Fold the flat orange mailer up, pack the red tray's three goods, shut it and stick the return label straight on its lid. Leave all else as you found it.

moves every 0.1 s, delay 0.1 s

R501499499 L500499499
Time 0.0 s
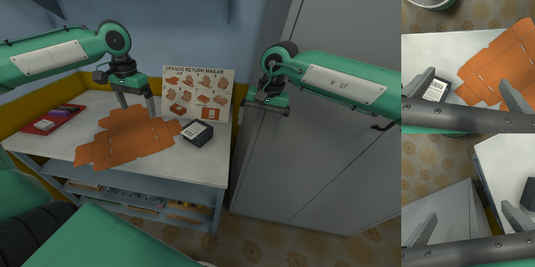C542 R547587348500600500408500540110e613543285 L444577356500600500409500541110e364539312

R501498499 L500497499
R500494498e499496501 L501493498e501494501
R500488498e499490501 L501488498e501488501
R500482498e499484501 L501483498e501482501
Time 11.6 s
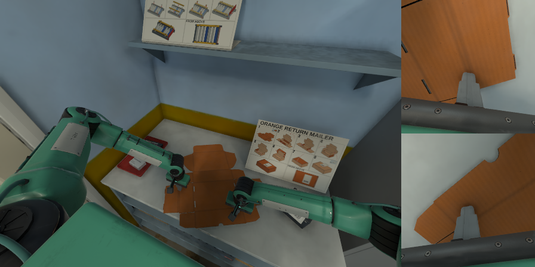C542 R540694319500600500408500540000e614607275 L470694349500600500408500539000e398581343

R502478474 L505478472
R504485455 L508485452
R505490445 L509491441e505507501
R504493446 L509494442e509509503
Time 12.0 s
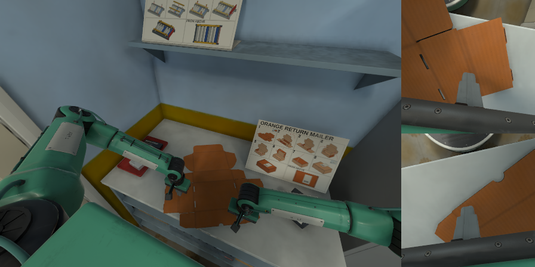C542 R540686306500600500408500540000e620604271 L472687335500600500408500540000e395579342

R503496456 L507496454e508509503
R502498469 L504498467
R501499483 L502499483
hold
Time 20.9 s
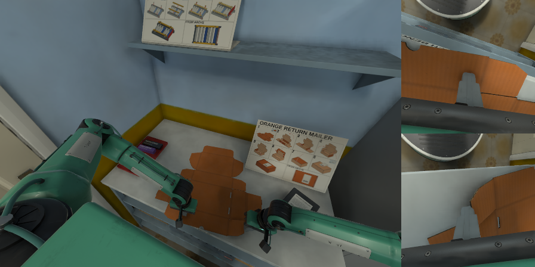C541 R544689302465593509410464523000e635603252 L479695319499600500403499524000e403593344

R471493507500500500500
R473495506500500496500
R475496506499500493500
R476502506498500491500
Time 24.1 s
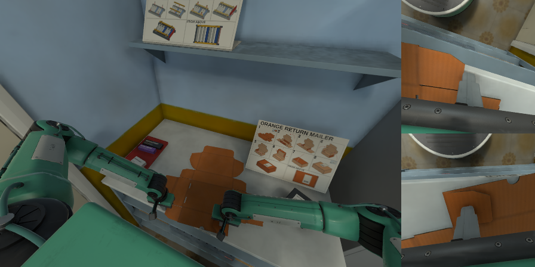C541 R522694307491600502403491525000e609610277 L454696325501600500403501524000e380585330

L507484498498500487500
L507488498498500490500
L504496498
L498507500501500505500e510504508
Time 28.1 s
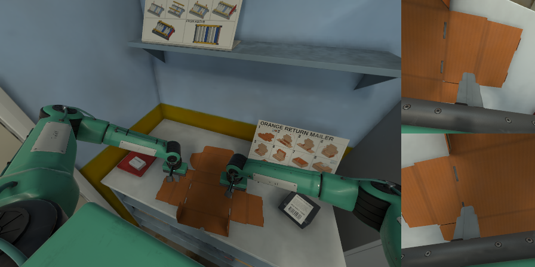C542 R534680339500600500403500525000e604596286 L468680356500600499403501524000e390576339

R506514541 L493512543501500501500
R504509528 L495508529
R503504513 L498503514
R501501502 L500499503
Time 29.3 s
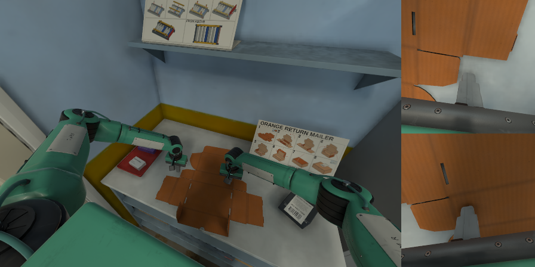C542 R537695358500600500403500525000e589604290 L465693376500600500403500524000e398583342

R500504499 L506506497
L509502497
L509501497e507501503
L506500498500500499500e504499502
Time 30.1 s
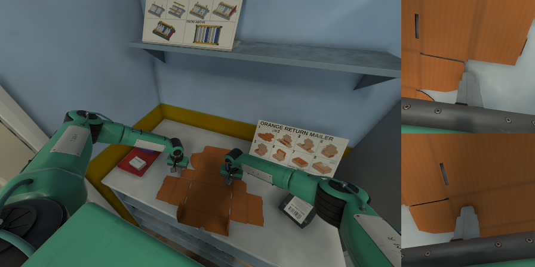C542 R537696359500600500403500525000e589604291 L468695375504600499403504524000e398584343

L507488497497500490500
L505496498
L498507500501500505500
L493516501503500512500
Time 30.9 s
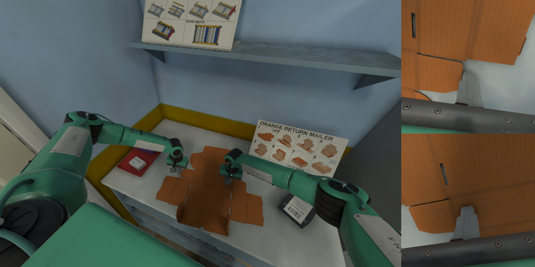C542 R537696359500600500403500525000e588604291 L467696376501600500403501524000e399585343

L507494497497500488500
L508489497495500481500
L509486496494500477500
L513484496495500478500
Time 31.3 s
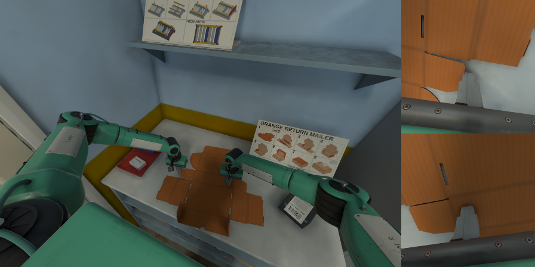C542 R537695359500600500403500525000e589604291 L468694375516599496404516524000e394584340

L519483495497500486500
L525484494
R498504498500499501500 L532488492
L530493492
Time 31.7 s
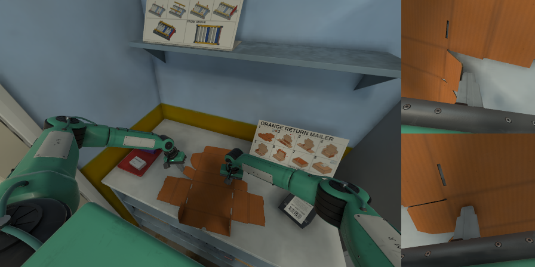C542 R538695359500600500403500525000e589604291 L475687374536593491410537522000e389585337

L528495492501500503500e521497513
L525497493502500507500
L525502493503500509500
L521509494503500511500
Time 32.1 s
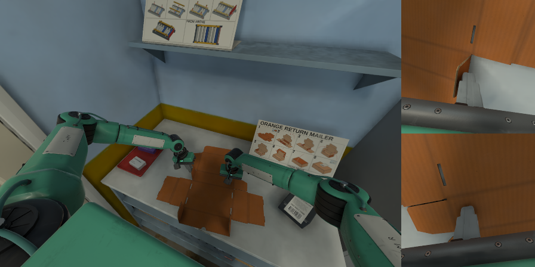C542 R537695359500600500403500524000e589604291 L487685371531595492408532523000e397584342

L516514496503500511500
L512516497503500511500
L507516497502500510500
R500502498 L504514498502500507500
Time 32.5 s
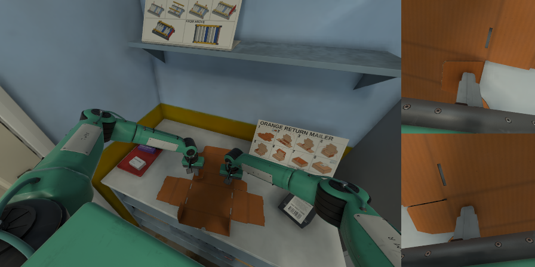C542 R537695359500600500403500524000e588604291 L493691369515599497404516524000e410585347

R501494497 L501508499501500504500
R506485496 L500503499
R524483493
R542488489
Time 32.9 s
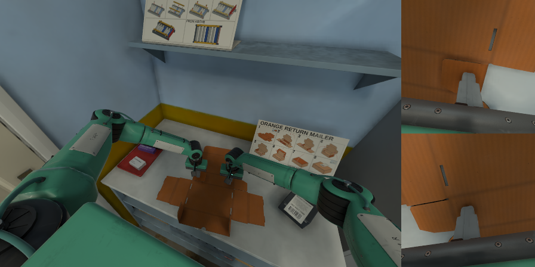C542 R538693358500600500403500524000e591602291 L495694369508600498403509524000e416587349

R552494487
R550497488
R539499489
R527499492
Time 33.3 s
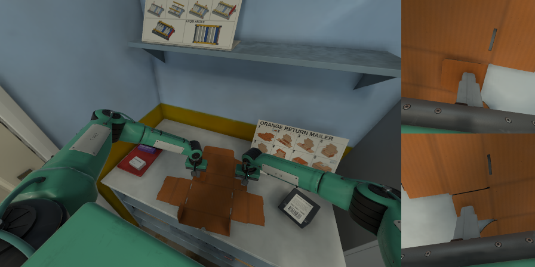C542 R557689354500600500403500524000e607599284 L494694369508600498403508524000e415587349

R514499496
hold
hold
hold
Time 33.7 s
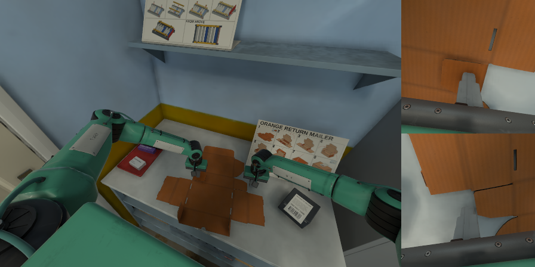C542 R565689352500600500403500524000e612598281 L494694369508600498403508524000e415587349

hold
R502509500
R503517500
R501518500500499500500
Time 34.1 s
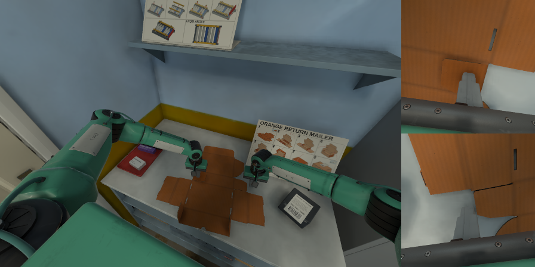C542 R565691352500600500403500524000e612599281 L494694369508600498403509524000e415587349

R499513500
R495507500
R491502501
R491502501
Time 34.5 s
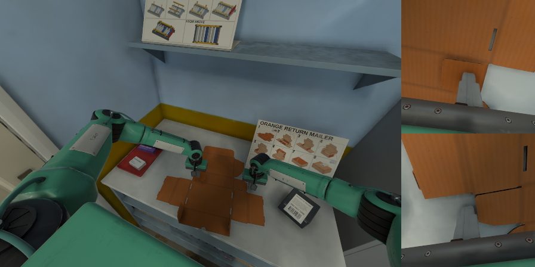C541 R565696352500600500403500523000e609602281 L494694369508600498403508524000e415587349

R493501501500500501500
R495496500501500504500
R495491500502500507500
R494486500502500511500
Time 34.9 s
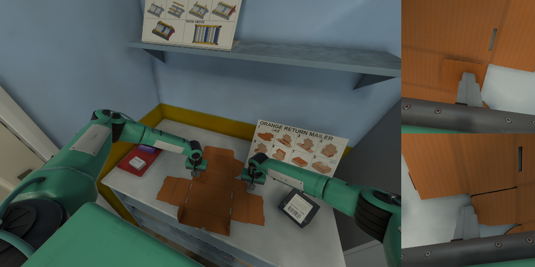C541 R564696353499600500403499524000e609602282 L494694369508600498403508524000e415587349

R493484501503500512500
R494489500503500509500
R496496500
R501508498499499496500
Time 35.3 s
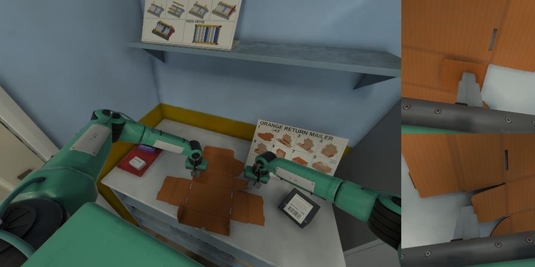C541 R562691353487599503404486524000e614601278 L494694369508600498403508524000e415587349

R506516497497499488500
R505514498497500488500
R502507500499501493500
R497502500500500499500
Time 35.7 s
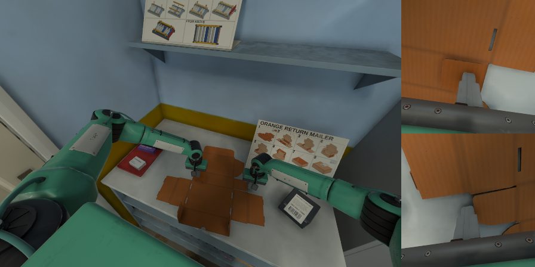C542 R564696352497600501403497523000e610602280 L495694369508600498403509524000e415587349

R494499500501500504500
R493495500503500512500
R493490500504500520500
R490485501505500524500
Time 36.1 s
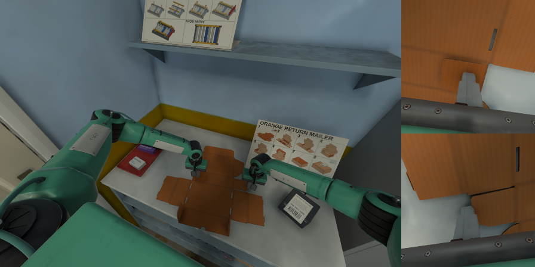C542 R563695353492600502403492524000e611603279 L494694369508600498403508524000e415587349

R487484502506500522500
R481484504504500514500
R475485505
R467488507501499502500
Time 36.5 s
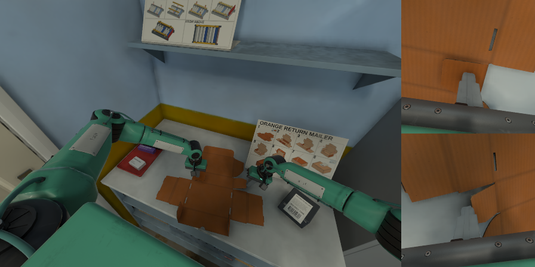C541 R560689354465593508409464523000e618606272 L493694369507600498403508524000e414587349

R470493507
R473495506499500497500
R475497505498500493500
R476502505498500490500
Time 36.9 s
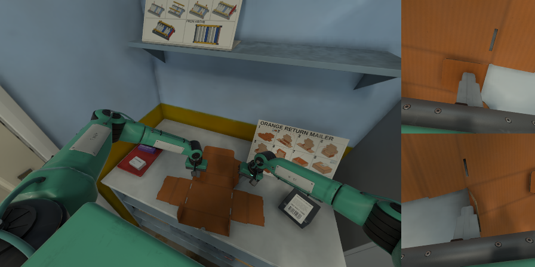C542 R547686357466594508409465522000e612605277 L494694369508600498403508524000e415587349

R480508504498500489500
R484514503498500489500
R488517502498500489500
R493516501498500491500
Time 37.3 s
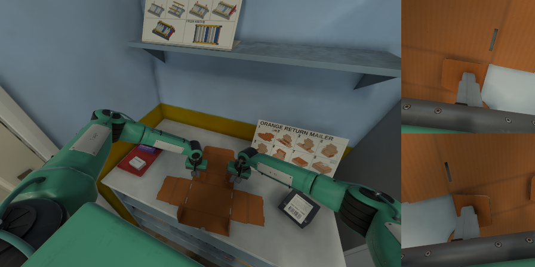C542 R539689359481598505405480523000e600603286 L495694369508600498403509524000e415587349

R497513500498500493500
R499508499
R500504499500500499500
hold
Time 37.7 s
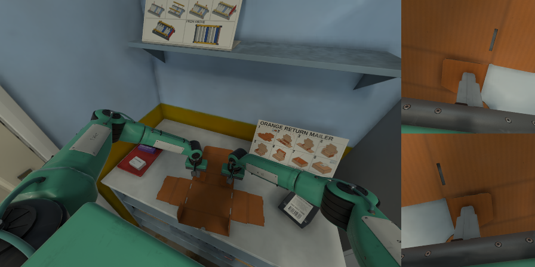C541 R536694359491600502403491523000e592604290 L495694369508600498403509524000e416587349

hold
R505493498501500503500 L499497499500500498500
R510481496501500506500 L496489500499500496500e489493498
R519464494501500506500 L492477500499500495500e482487497
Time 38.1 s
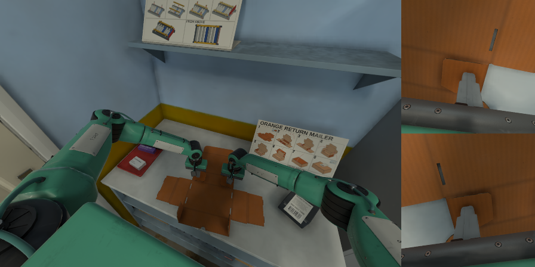C542 R537693359490599503403490523000e594604289 L494694369509600498403510524000e415587348

R524455488501500504540 L489468500499500494500e474485494
R522460472501500499500 L483464502e473483493
R513472456501500494500 L479464506499499500540
R499485447504501492500 L483473513496500506500
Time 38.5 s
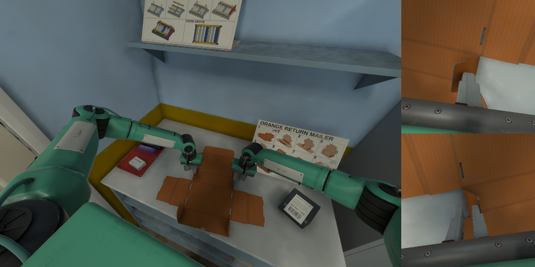C542 R545678353485599504404485523025e610595283 L489682369516599497404517524000e404580345

R487494444508501492500 L491484518491500512500
R481498444510500493500 L502494514485500514500
R480498444511500493500 L509500508480500514500
R480499444512501493500 L511502504477501513500
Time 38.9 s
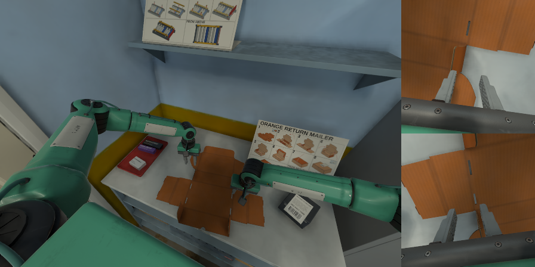C542 R541674330497599515403494523040e619591278 L485675376503599484403506522040e409577348

R479500445514501492500 L511501503477500512500
R481503449519500490500 L510500503480500511500e559519505
R483505455524500489500 L509500503483500510500e558519501
R487505466523500491500 L508499502487500508500
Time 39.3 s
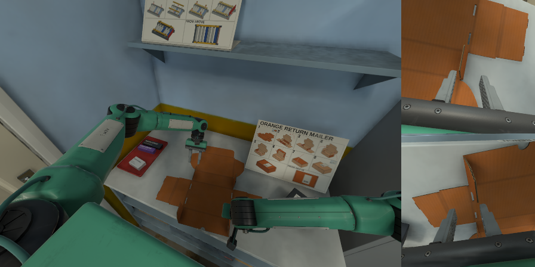C542 R533674307509593537403501523040e615597278 L489676378486586452402496522040e432584352

R491504479517500493500e473515511 L505500501491500506500
R496502490509500496500e483502510 L502499501496500503500
Re494498505
hold
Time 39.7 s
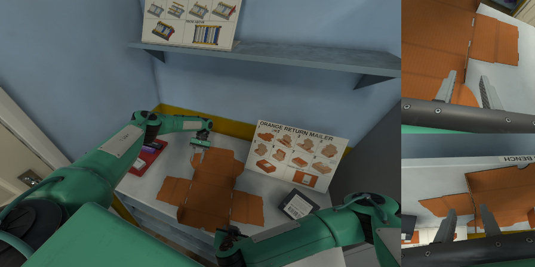C542 R528676297518579559403505523040e604605282 L492676379479576439403492523040e447590351

R500499499500500500500
R500500499 L500500498
R498505503499500498500 L498506493500500501500
R496511508499501496500 L497513487500501502500
